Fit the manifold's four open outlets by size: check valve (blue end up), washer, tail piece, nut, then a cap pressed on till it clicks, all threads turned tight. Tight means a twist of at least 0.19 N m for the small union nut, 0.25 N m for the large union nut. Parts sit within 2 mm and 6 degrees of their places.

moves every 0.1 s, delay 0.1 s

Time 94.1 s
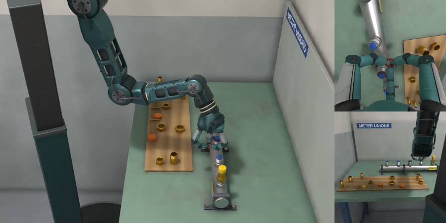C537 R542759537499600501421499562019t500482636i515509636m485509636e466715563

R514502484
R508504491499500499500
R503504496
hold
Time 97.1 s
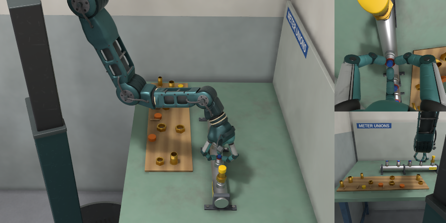C537 R549765530500600500421500562024t500479636i517510636m482510636e472712560

Rt500497500
hold
Ri501501500
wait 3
R500495500
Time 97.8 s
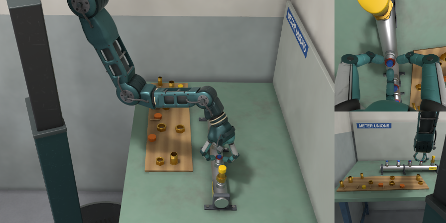C537 R549765530500600500421500562031t500476636i521512636m479512636e472712560

R500489500
R500482500
R500479500
R500481500
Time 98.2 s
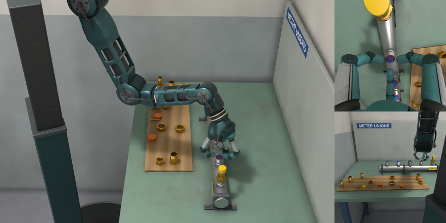C537 R549761529500600500422500562031t500476636i521512636m479512636e473712560

R500487500
R500493500
hold
hold
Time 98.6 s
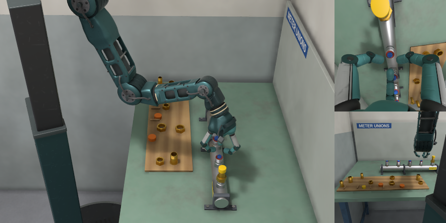C537 R549755529500600500421500562031t500476636i521512636m479512636e473712559

hold
Rt500498502i502501502m498501502
Rt500485511i513508511m487507511
Rt500465517i532518517m468518517
Rt500455513i544525513m456525513
Rt500458504i538522504m462522504
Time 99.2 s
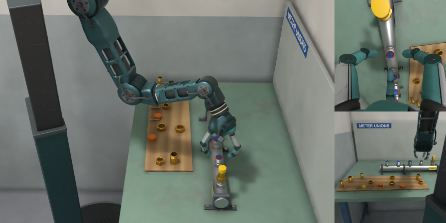C537 R549755529500600500421500562065t500459649i535520649m465520648e474712559

Rt500474498
Rt500488498
hold
hold
hold
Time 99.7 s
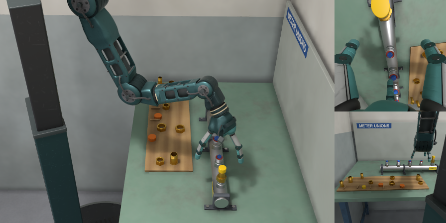C537 R549755529500600500421500562148t500416652i573542653m427542653e474712559

R499499501t500510500i495497500m505497500
R497497502t500513500i491495500m509495500
R493497503t500511500i490494500m510494500
R490497504t500507500i491495500m509495500
R486499506t500505500i491495500m509495500
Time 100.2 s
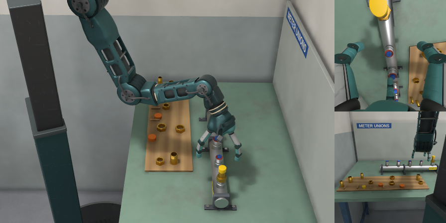C537 R548754530500600500422500562133t500427653i566538653m435538653e473712560

R484499508500499500500t500505500i491495500m509495500
R480501509t500505500i491495500m509495500
R477502510500499500500t500507500i491495500m509495500
R474504512500498501500t500508500i491495500m509495500
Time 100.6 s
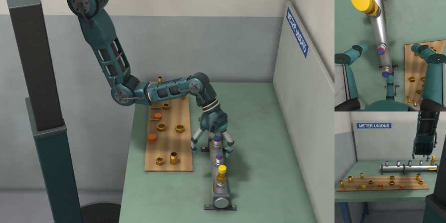C537 R541754533501600500421501561108t500435653i553531653m447531653e466715562

R473505513t500508500i490494500m510494500
R473506512501498500500t500508500i490494500m510494500
R473507512t500508500i490494500m510494500
R473509512500499500500t500508500i489494500m511494500
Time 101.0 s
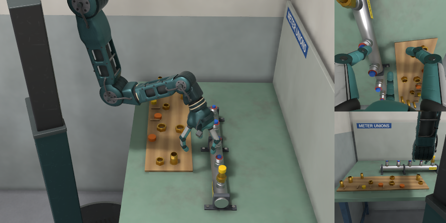C537 R530756538500600500419500559084t500445653i541524653m459524653e455717565

R474510512500498501500t500510500i489494500m511494500
R475511511t500512500i489493500m511493500
R477511510500499500500t500512500i495497500m505497500
R480512509500499500500t500513500i495497500m505497500
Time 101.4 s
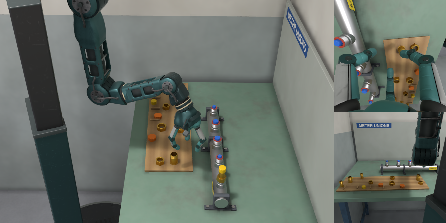C537 R519760543500600500418500557056t500457653i529517653m471517653e443719569

R483512508i498499499m502499499
R486512506500499500500t500503499i492496498m508496498
R489512505t500502500i498499500m502499500
R492511504t500502500i499499500m501499500
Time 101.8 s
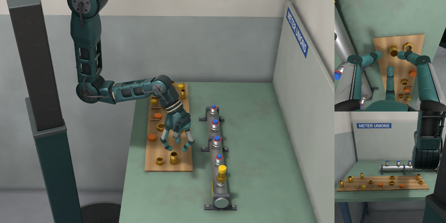C537 R512764546500600500417500556039t500469653i523513652m477513652e434718571

R495509502t500506498i496498498m504498498
R497507501t500501500i501500500m499501500
R499505500t500501501i502501501
R500503500t500500501
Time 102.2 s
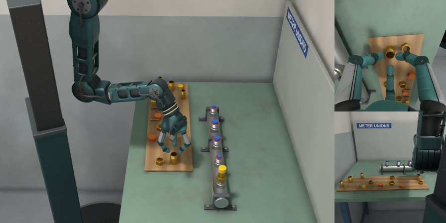C537 R509768547500600500417500556032t500473651i520512651m480512651e431718572

R500502500
hold
hold
hold
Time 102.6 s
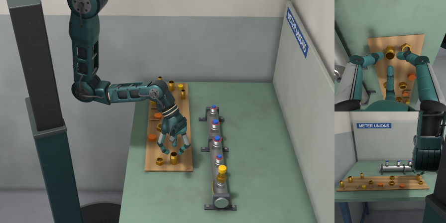C537 R509769547500600500417500556036t500473653i523513653m477513652e431718572

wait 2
R500503500
R500507500
R501512500
R501515500
R501515500
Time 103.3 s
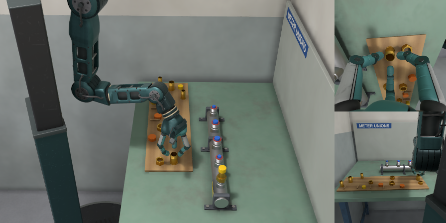C537 R509771547500600500417500556036t500473653i523513653m477513652e430718572

R500513500
R500509500
R500506500
R500503500
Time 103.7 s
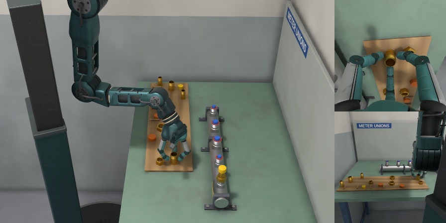C537 R510777547500600500417500556036t500473653i523513653m477513652e431718572

hold
R500500500
Rt500505500i495497500m504498500
hold
Rt500505500i495497500m504498500
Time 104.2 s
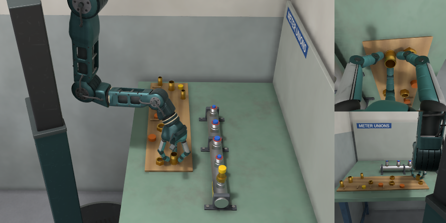C537 R510778547500600500417500556034t500474653i522513653m478513652e431718572

Rt500505500i495497500m504498500
Rt500505500i495497500m504498500
Rt500500499i499500499m504498500
Rt500504498i494497497m504498498
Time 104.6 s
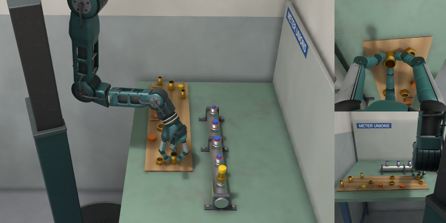C537 R510778547500600500417500556024t500480653i517510654m482511653e431718572

Rt500508496i489494494m508495495
hold
hold
hold
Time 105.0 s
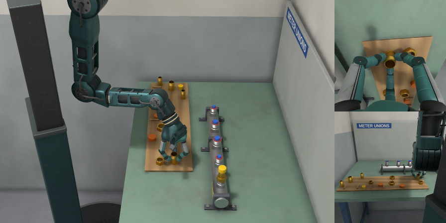C537 R510778547500600500417500556022t500480652i517510653m483510652e431718572

hold
R500494500
R502488500
R507480502
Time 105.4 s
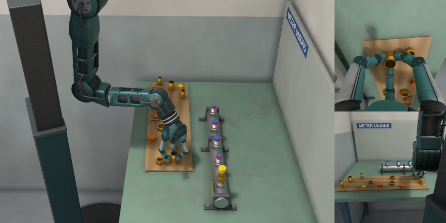C537 R510777547500600500417500556022t500480652i516510652m483510652e430718572

R516473503
R526468504t500508497i489494495m509495496
R534466506t500509496i488493494m510494495
R540466508t500510496i487492493m511493495
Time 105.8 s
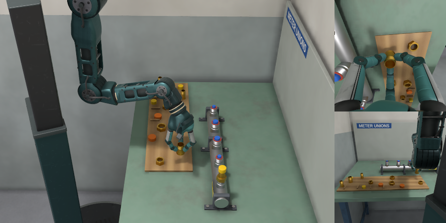C537 R517766548500600500417500556022t500480652i516509652m483510652e436718570

R542468508
R543471507500499500500
R543474508
R540481508
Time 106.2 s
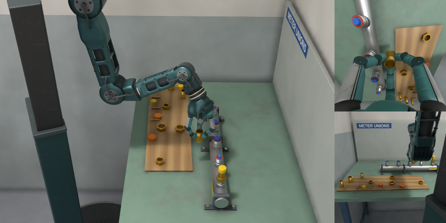C537 R535753552500600500417500556022t500481652i516509652m483510652e455718568

R535488507
R526497504
R518503503
R509505502
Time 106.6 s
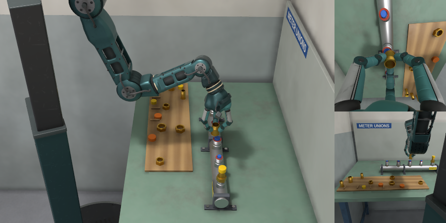C537 R548749554500600500417500556022t500481652i516509652m483510652e470714568

R504504501
R501502500
hold
hold
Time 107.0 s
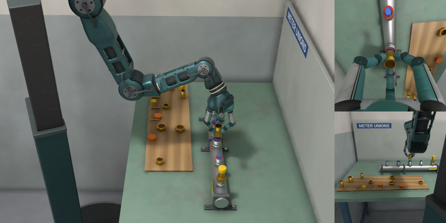C537 R550751555500600500417500555022t500481652i516509652m483510652e472713568

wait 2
R500501500
R499503500
R499504500
R500504499
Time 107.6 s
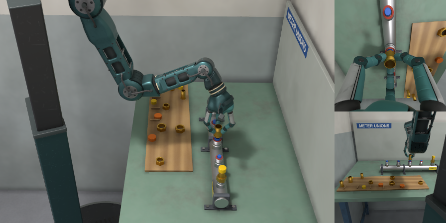C537 R550752555500600500417500556022t500481652i516509652m483510652e472713568

R500505499
R500505500
R499505500
R500504500
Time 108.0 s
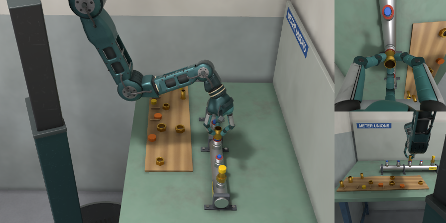C537 R550753554500600500417500556022t500481652i516509652m483510652e471713568

R500504500
R500504500
R500504500
hold
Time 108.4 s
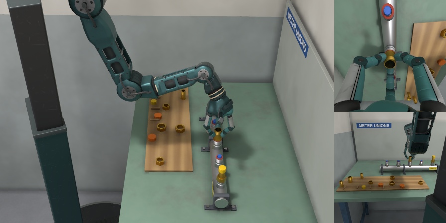C537 R550756554500600500417500556022t500481652i516509652m483510652e471714568

hold
R500501500t500507497i491494496m509495496
Rt500502499i497498499m503498499
Rt500499500i501500500m499500500
Rt500499500m499501500
Rt500498500i501501500m498501500
Rt500498500i502501500m498501500
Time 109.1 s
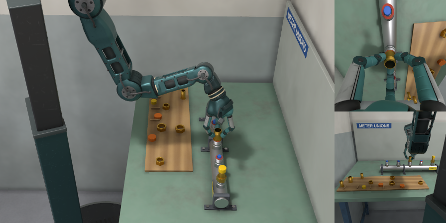C537 R550756554500600500417500556025t500479652i518510653m482511652e471714568

Rt500496500i504502500m497502500
Rt500497500m498501500
Ri503502500
Rm499501500
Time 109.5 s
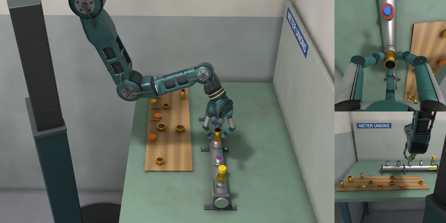C537 R550756554500600500417500556032t500475652i521512653m479512652e471714568

hold
hold
R500493500
R499486501t500498500i501500500m499501500
R497476506
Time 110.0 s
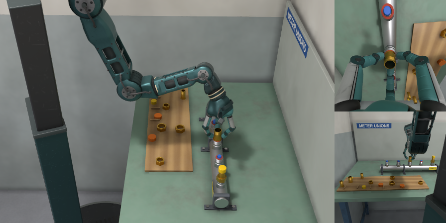C537 R550755554500600500417500556034t500475652i522513653m478513652e471714568

R494472515t500499500
R488475530
R482485544
R479495552
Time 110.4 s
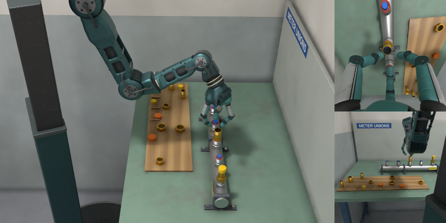C537 R547745561501600500417501556037t500473652i523513653m477513652e471713570

R479501554
R479505553
R479508552
R479511551
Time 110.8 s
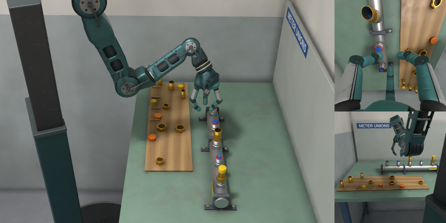C537 R538744582501600499417501556037t500473652i523513653m477513652e466715576

R479513551
R479514552
R479514552
R479515551
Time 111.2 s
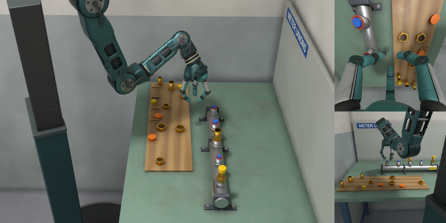C537 R529749604501600499417501556037t500473652i523513653m477513652e462715582

R480516550
R480517550
R480516551
R479516551
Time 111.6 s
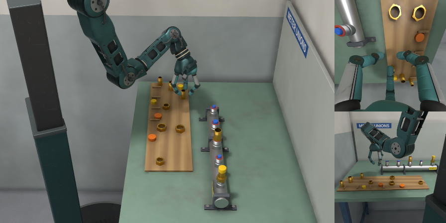C537 R522755622501600499417501556037t500473652i523513653m477513652e461714589

R479516551
R479517550
R480516549
R482514545
